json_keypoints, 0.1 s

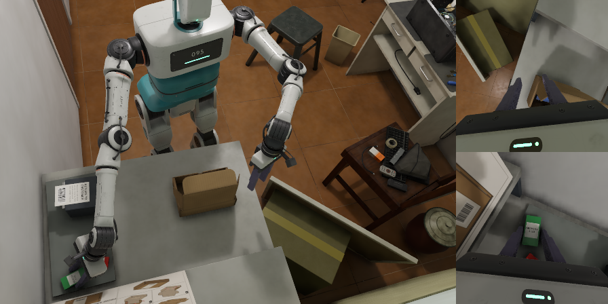R 593 -648 869, 3 -51 -86, -100 -6 0, 48. L 610 15 1025, 16 -18 -97, 25 -94 22, 55. Base. Camera 947 -442 2144, -38 33 -87, 48 87 12
{"right": {"points": [588.7, -586.4, 972.2, 626.8, -646.0, 869.4, 558.6, -650.0, 869.2]}, "left": {"points": [590.5, 37.4, 1141.7, 619.2, -20.0, 1033.5, 600.5, 50.9, 1017.1]}, "base": [0.0, 0.0, 0.000]}

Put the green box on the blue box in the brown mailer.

{"right": {"points": [589.0, -586.5, 972.4, 617.0, -646.6, 869.5, 568.7, -649.5, 869.4]}, "left": {"points": [590.4, 37.6, 1141.7, 619.1, -19.9, 1033.6, 600.5, 51.0, 1017.1]}, "base": [-0.1, 0.0, 0.000]}
